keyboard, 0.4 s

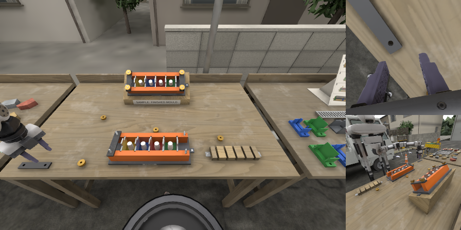R -532 498 275, 1 100 -1, 34 1 94, 44. Base. Head 0 45. Camera 576, 0 71 71, 100 0 0

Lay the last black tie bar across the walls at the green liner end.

> a70 f10 s14 q17
